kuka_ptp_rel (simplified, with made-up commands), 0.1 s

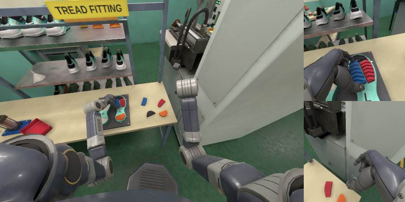R joints -22 32 -2 107 -31 -102 73, 539 -113 1074, 41 28 -86, 55 -83 -1, 32, tips 15 14 124, 15 80 126, 6 43 74, -10 40 66, -22 39 59. L joints 33 11 -7 91 23 -57 8, 539 333 885, 30 -35 -89, -86 -50 -9, 50, tips 15 -2 125, 15 -91 125, 6 -44 72, -10 -40 65, -22 -39 58. Torso joints 651. Base. Camera 108 10 1505, 61 7 -79, 12 -99 0

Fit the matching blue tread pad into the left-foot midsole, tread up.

R: GRIP(32.7)
L: PTP_REL {A1 0.01, A2 -0.11, A3 0.04, A4 -0.53, A5 0.19, A6 0.57, A7 -0.36}
L: GRIP(46.9)
